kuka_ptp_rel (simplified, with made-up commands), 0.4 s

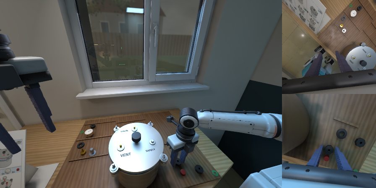R joints 94 48 -103 109 89 -80 -135, 431 -208 31, 0 0 -100, 28 -96 0, 45. L joints 150 48 -113 108 -47 102 116, 341 226 339, 1 1 -100, 86 -50 0, 50. Torso joints 360. Base. Camera 162 -8 514, 91 -7 -41, -8 -100 0

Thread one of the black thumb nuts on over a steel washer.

R: PTP_REL {A1 0.38, A2 0.08, A3 0.27, A4 0.13, A5 0.39, A6 -0.44, A7 -0.01}
R: GRIP(0.2)
